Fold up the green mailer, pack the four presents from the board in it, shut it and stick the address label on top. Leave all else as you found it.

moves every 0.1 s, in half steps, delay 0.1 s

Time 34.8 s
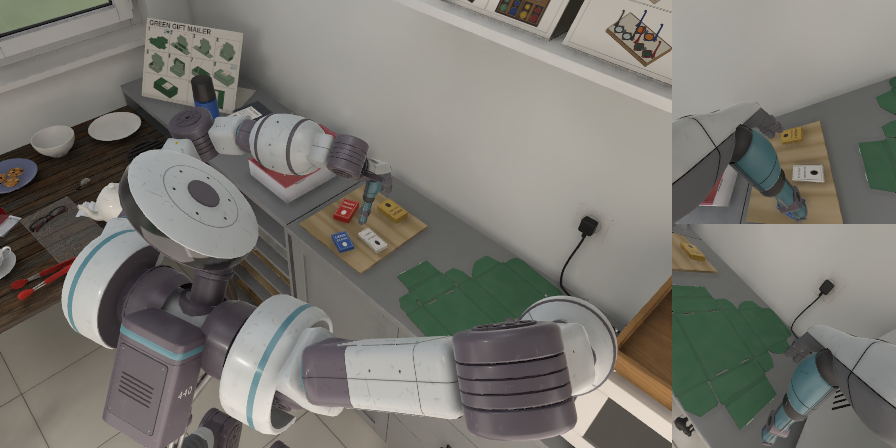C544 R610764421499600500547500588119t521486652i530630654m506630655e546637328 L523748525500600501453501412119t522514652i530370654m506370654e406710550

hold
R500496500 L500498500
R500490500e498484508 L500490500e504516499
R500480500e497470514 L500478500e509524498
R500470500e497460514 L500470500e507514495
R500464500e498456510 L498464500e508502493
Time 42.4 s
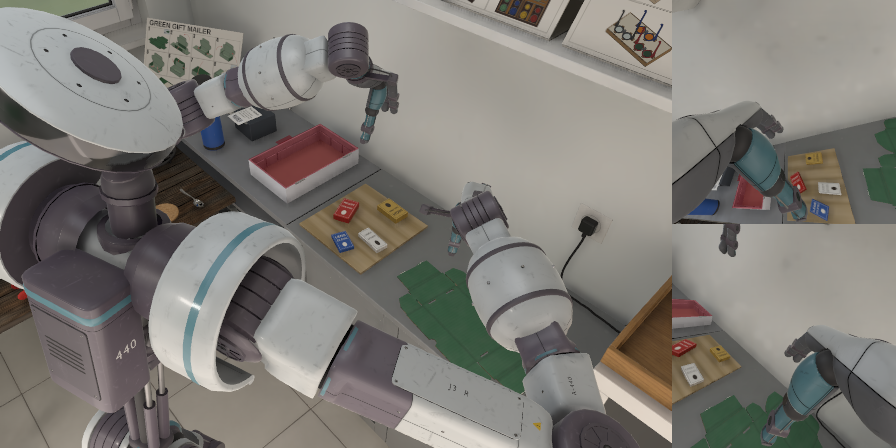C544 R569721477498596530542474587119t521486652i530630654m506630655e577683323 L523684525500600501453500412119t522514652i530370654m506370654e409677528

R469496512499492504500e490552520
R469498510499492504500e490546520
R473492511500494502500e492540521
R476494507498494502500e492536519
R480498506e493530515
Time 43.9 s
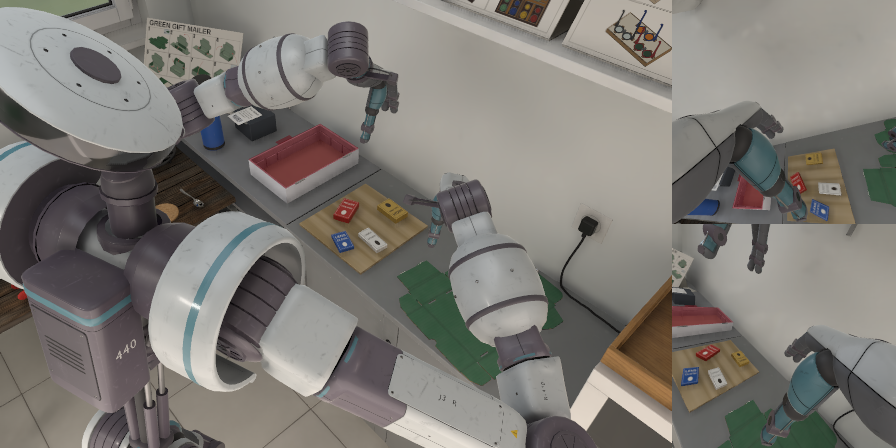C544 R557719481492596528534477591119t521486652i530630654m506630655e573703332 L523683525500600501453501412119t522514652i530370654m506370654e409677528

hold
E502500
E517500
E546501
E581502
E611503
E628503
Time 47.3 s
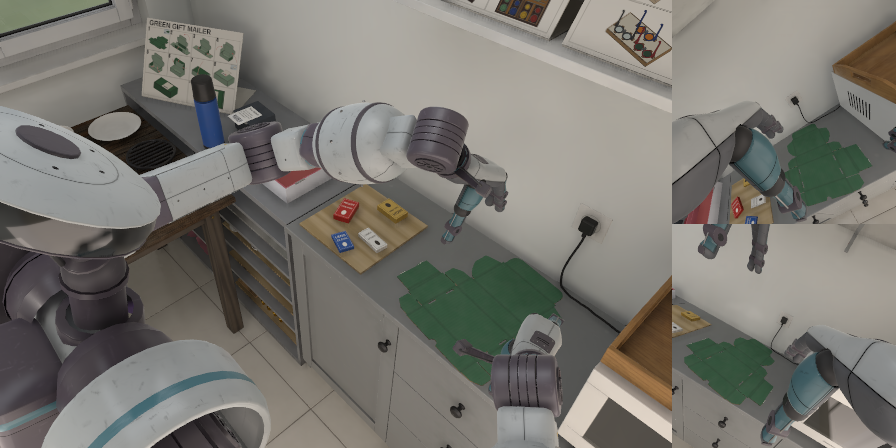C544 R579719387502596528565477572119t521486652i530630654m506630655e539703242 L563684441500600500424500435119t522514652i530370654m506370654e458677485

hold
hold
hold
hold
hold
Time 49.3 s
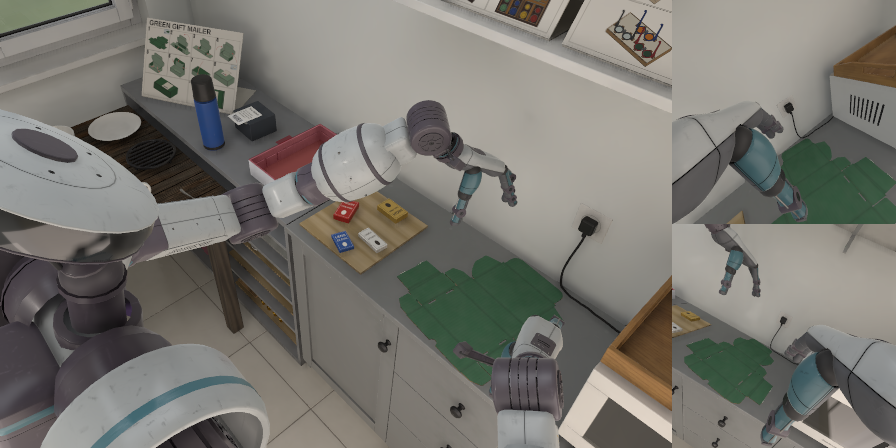C544 R579718386502596529565477572119t521486652i530630654m506630655e539703241 L579711478514598484409506459119t522514652i530370654m506370654e448712476

L482610602505502488500e459570471
L475606594506500492500e462560471
L469604584508498494500e464554472
L469592571507498495500e467546477
L471576556505498497500e473536480
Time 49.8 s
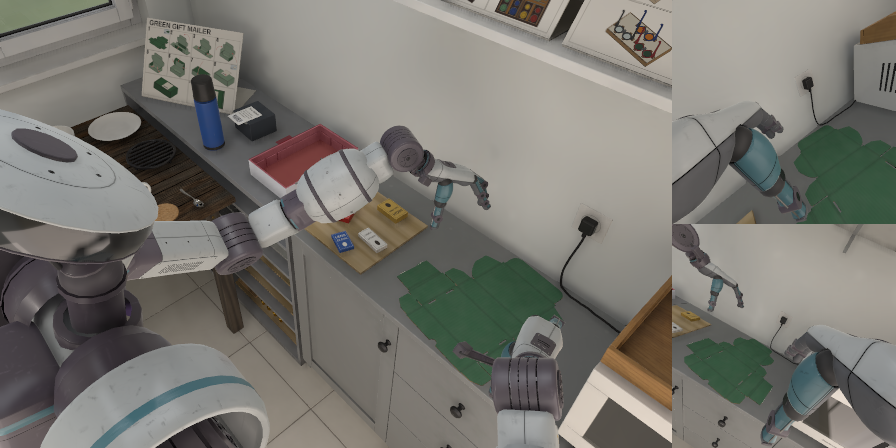C544 R579718386502596529565477572119t521486652i530630654m506630655e539703241 L573739503521597487409514461119t522514652i530370654m506370654e438729469

L476560540507498498500e480528483
L484538526e486518488
L491520511
hold
L500500500
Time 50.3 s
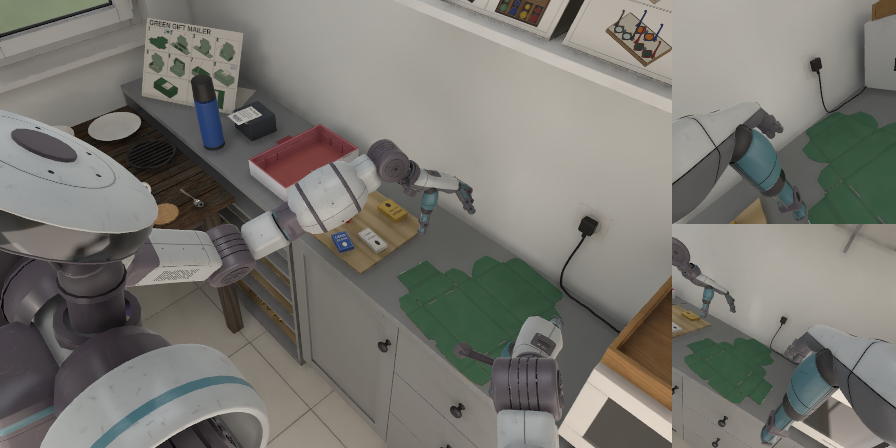C544 R579718386502596529565477572119t521486652i530630654m506630655e539703241 L569750512522597490410517461119t522514652i530370654m506370654e433735466

hold
hold
hold
R503504503500502500500
R509512505500504500500
R515520510499508502500
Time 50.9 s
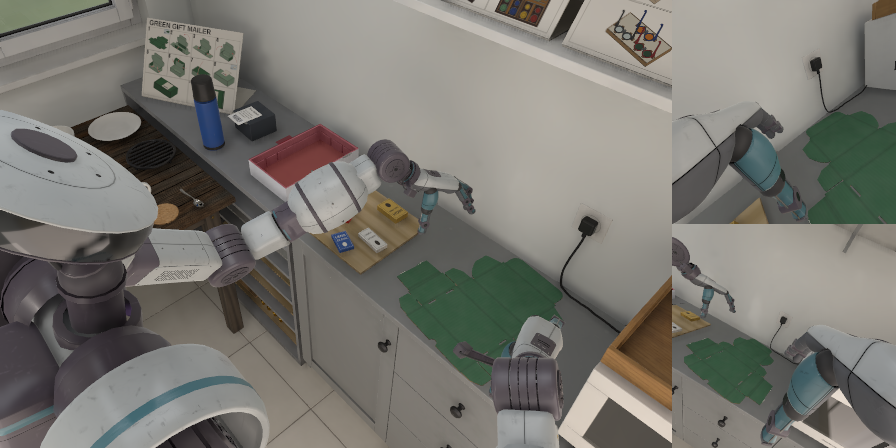C544 R579719386503596529566477572119t521486652i530630654m506630655e539703242 L569750512522597491410517461119t522514652i530370654m506370654e433735466

R521526515500512503500
R523532522499514504500
R525540529497518503500
R526542535497520503500
R523548541497520503500
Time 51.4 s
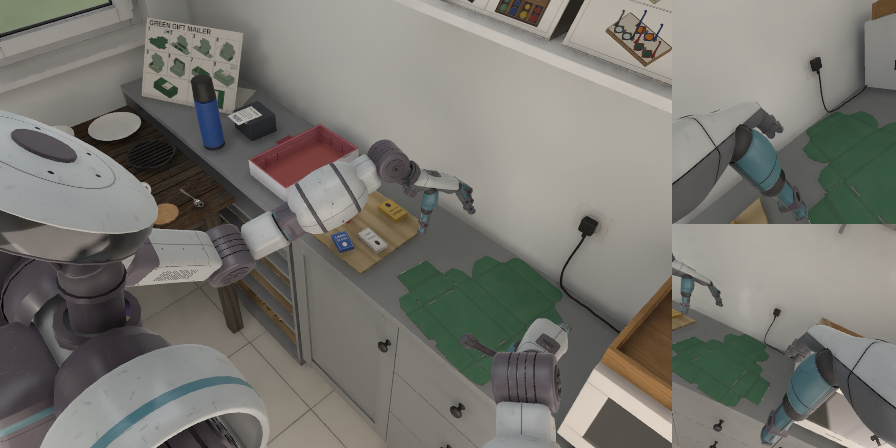C544 R585726391503596528574479564119t521486652i530630654m506630655e540712250 L569750511522597491410517461119t522514652i530370654m506370654e433735466

R520548548497522503500
R516548555499522502500
R512544560497522500500
R508540565497522500500
R501534567497522500500
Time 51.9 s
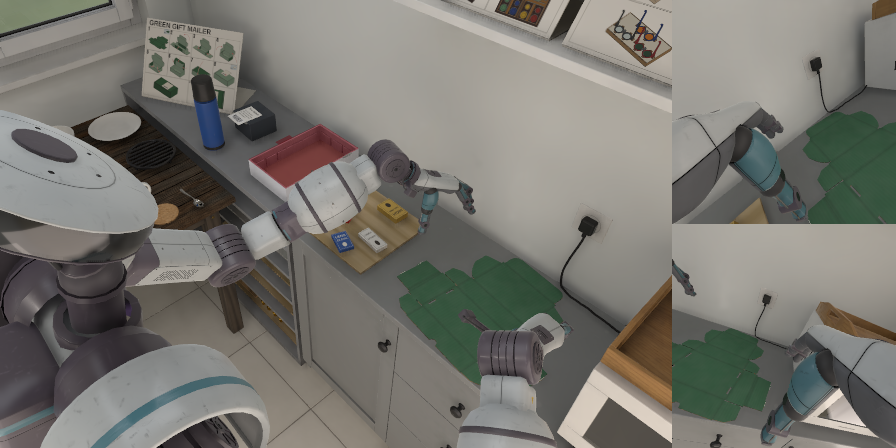C544 R590739404504597525586484549119t521486652i530630654m506630655e539728270 L569750511522597491410517461119t522514652i530370654m506370654e433735466

R496530567497520500500
R493522564497518497500
R491516560498516496500
R489512553498514496500
R487508547500512497500
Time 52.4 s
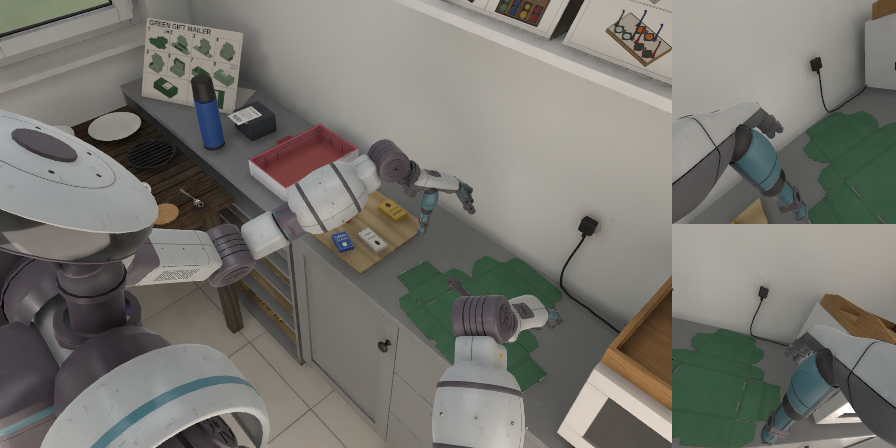C544 R589746421508597522593485533119t521486652i530630654m506630655e538738293 L569750512522597491410517461119t522514652i530370654m506370654e433735466

R490504536500510497500
R492502525
R497500513498502499500
hold
R500500500
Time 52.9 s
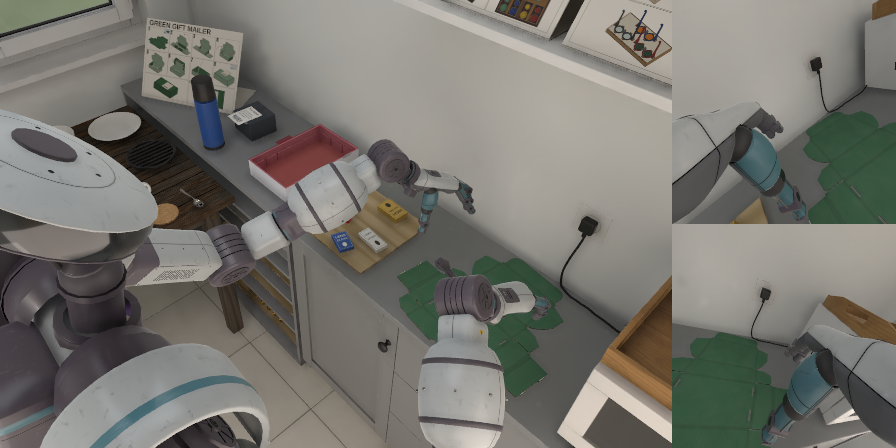C544 R587747430511597521595484527119t521486652i530630654m506630655e536741304 L569750512522597491410517461119t522514652i530370654m506370654e433735466

hold
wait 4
R502498501
hold
R500500500
Re504496495
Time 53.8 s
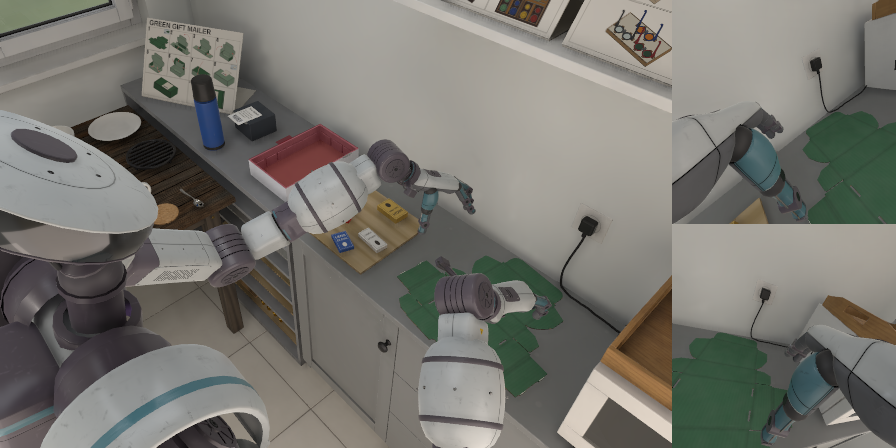C544 R587747430511597521595483527119t521486652i530630654m506630655e536741305 L569750512522597491410517461119t522514652i530370654m506370654e433735466

hold
hold
hold
Lt508495502i500496499m500499500
Lt545468501i502482492m500489498
Lt571431484i504470484m500472494
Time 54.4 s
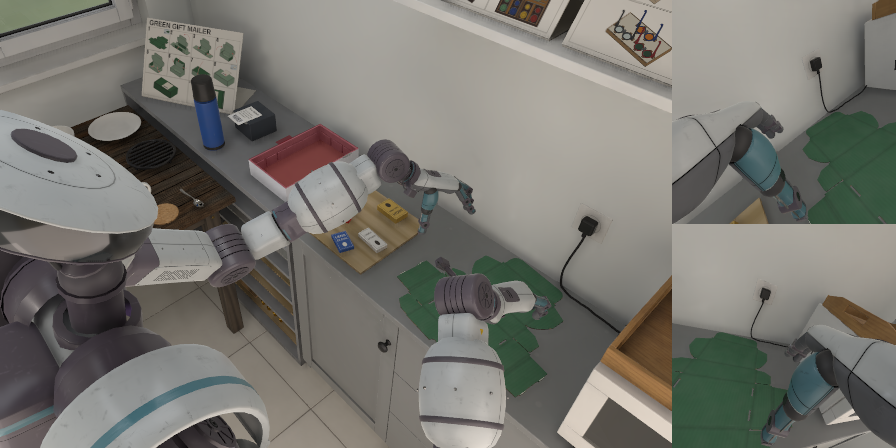C544 R587747430511597521595483527119t521486652i530630654m506630655e537740304 L569750512522597491410517461119t523513652i530370653m506370654e433735466

Lt563401459i506463475m500451479
Lt515394442i506470474m501455475
Lt480422453i504482482m501478485
Lt477462477i501496496m500489490
Lt487489495i499501501m500498497
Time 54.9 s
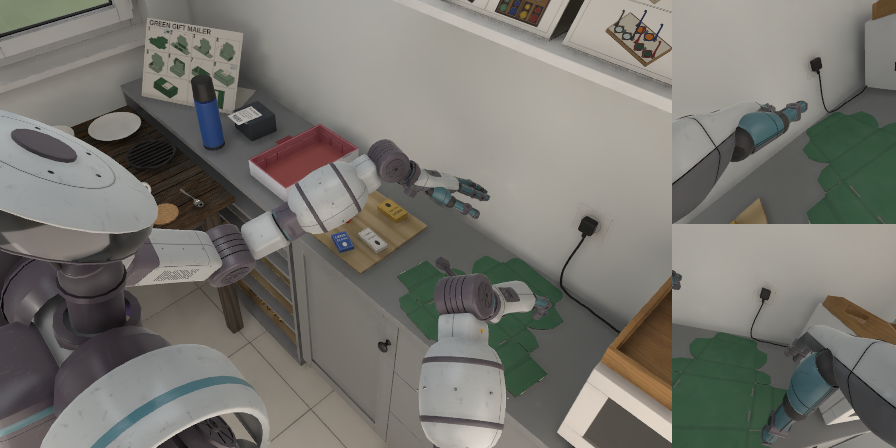C544 R587747430511597521595483527119t521486652i530630654m506630655e537740304 L569750512522597491410517461045t590386599i537328626m506315631e433735466

Lt496510509i491530522m499529519
Lt490527516i488572533m499589523
Lt477544514i491598524m501622482
Lt463553500i497577507m503594445
Lt465544491i501543497m502543448
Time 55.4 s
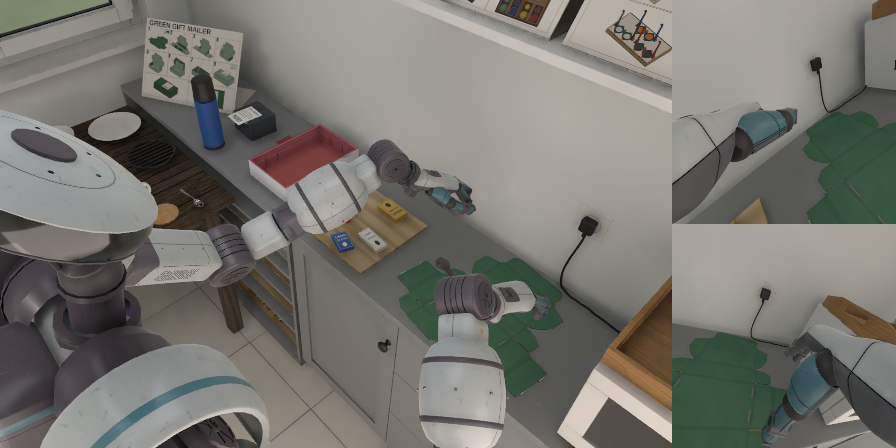C544 R587747430511597521595484527119t521486652i530630654m506630655e537740304 L569750512522597491410517461000t566400609i525394658m506403649e433735466

Li501513498m501509477
Lt490509495i500505499m501502492
Lt498502499i500502499m501500495
Rt509505502i500504499m500501500 Lt498502499i500504499m500500496
Rt546532501i502518492m500511498 Li501505499
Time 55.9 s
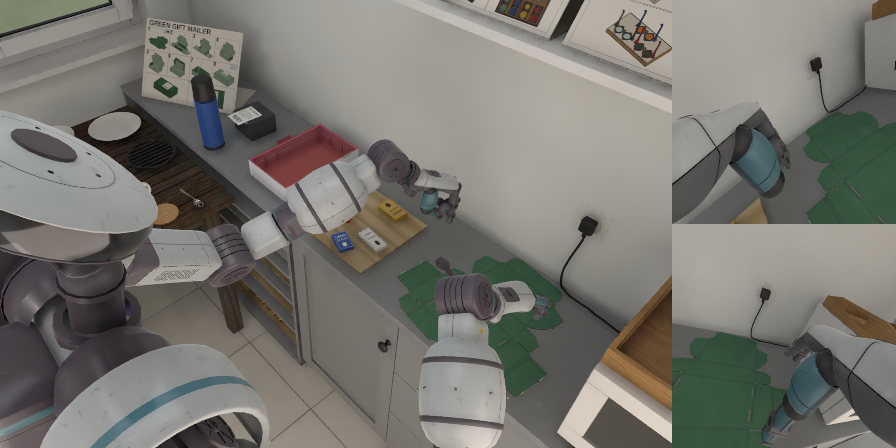C544 R587747430511597521595484527119t521486652i530630654m506630655e537740304 L569750512522597491410517461000t532444601i525435655m509446594e433735466

Rt571569484i504530484m500528494 Li501504499
Rt562599459i506537475m500542485 Lt499500499
Rt514606442i506530474m501544475
Rt480578453m501530479
Rt477539475i501505495m500511490
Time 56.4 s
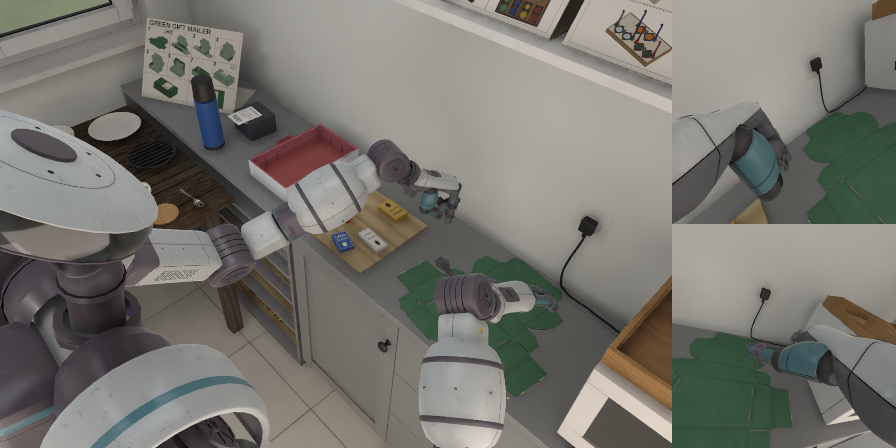C544 R587747430511597521595484526065t601586617i536668630m506674640e537740304 L569750512522597491410517461000t530446600i526440654m508446593e433735466

Rt488511494i499499501m500498501
Rt497490509i491471522m499465522
Rt491472516i488428533m499410519
Rt477456515i491402524m501380476
Rt462447500i497423508m503411447
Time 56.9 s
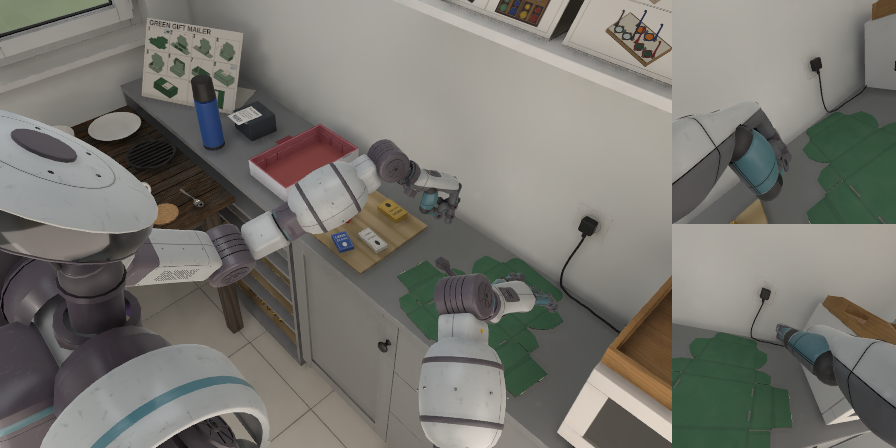C544 R587747430511597521595484527009t574614604i528643648m505645652e537740304 L569750512522597491410517461000t530445600i526440654m508446593e433735466

Rt464456492m502461451
Rt476472492i501487497m501492480
Rt488489494i501496499m501497492
Rt496498496i501495499m500499493
R519512503t498500498i500496499m500500495 L502510501
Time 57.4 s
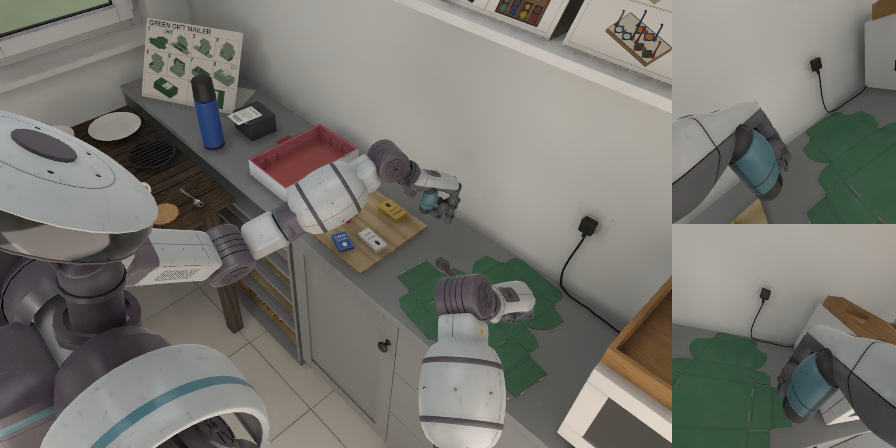C544 R587747430511597521595483527000t531555603i525564655m508554598e537740304 L569750512522597491410517461000t530445600i526440654m508446593e433735466

R550532506t499500498i500496499 L502528501
R570546507 L503542500
R577550508 L504546501
R577548508 L504542501
R576546506e509492508 L503542503
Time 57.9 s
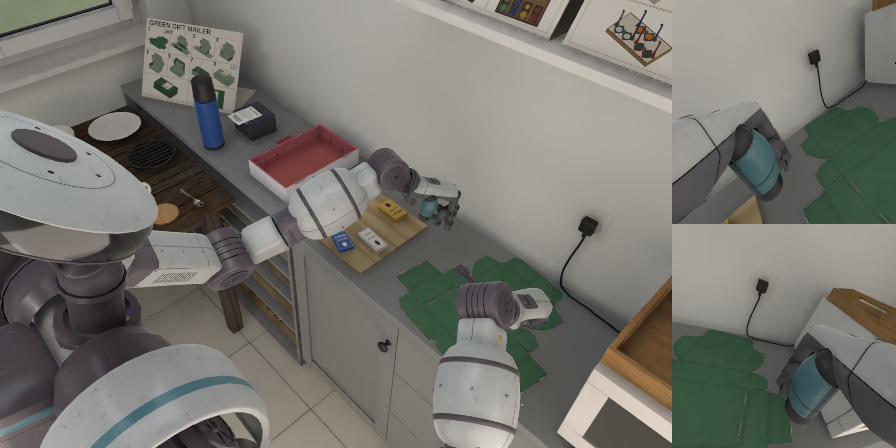C544 R600756431510597520595484527000t530555600i526560654m508554593e538740306 L570757512522597490409516461000t530445600i526440654m508446593e433737464

R576546506e511490512 L502542501
R576548506e510492516 L502540501
R556536505504500498500e504496514 L502530501
R526516503e502498504 L502516501
hold
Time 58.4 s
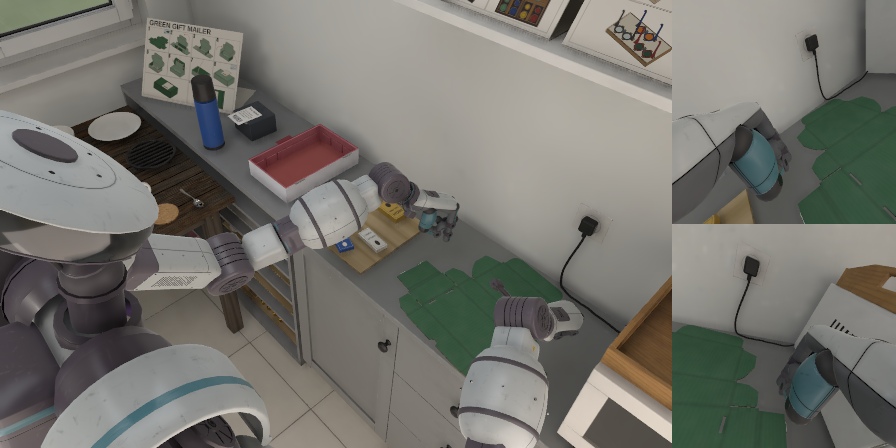C544 R619768433510597521595484527000t530555600i526560654m508554593e540737310 L570768512522597490409516461000t530445600i526440654m508446593e433739462

hold
hold
hold
R501510498 L498510499500498500500
R500544497500496500500 L487546494500496500500
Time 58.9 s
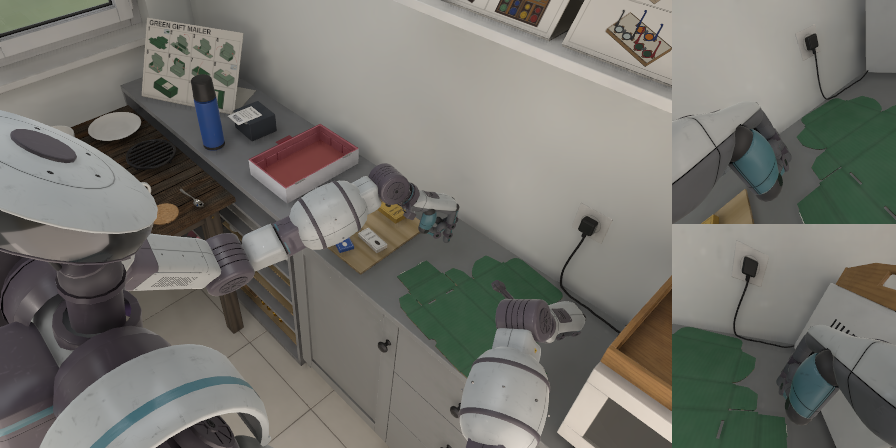C544 R619768433511597522595483526000t530555600i526560654m508554593e540737309 L570768512522597491410517461000t530445600i526440654m508446593e433739462

R498574496500494500500 L475580489500496500500
R498574496500496500500 L481580492
R501552498 L496554499
R502538501 L502536501
R500536500 L498532499
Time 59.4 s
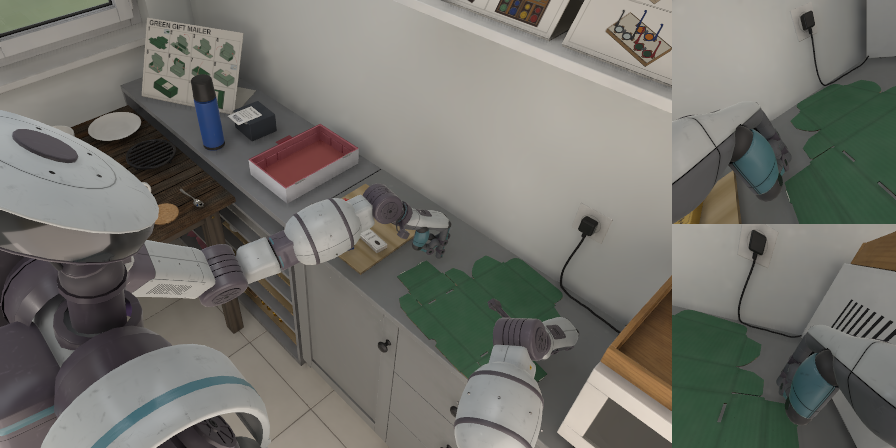C544 R619782433510597522594483529000t530555600i526560654m508554593e537741309 L567783511522597491410517459000t530445600i526439654m508446593e429744458

R499524502 L498512499500498500500
R499512502 L499498502
R499506502 L499500502
R498506499 L500506500
R500504500 L501504498
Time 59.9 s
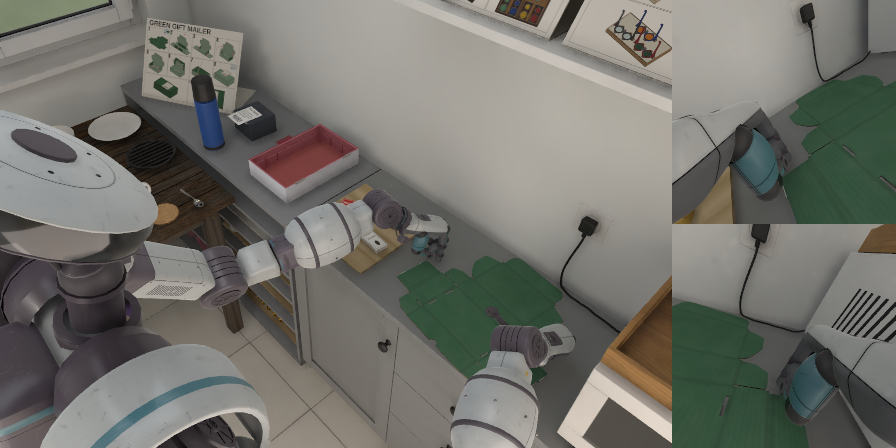C544 R619788433510597522594483529000t530555600i526560654m508554593e535742310 L567787511522597491411517458000t530445600i526439654m508446593e429744457

R500504500
hold
hold
R500500500
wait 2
R500502500 L500502500
hold
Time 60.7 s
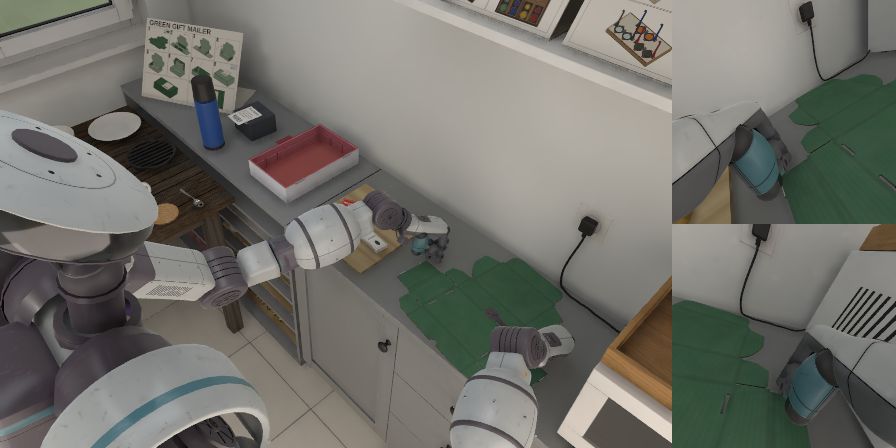C544 R619789433510597522594483529000t530555600i526560654m508554593e535743310 L567787511522597491411517458000t530445600i526439654m508446593e429744457

Ri500499500 L500504500
R500504500
hold
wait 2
L500502500
hold
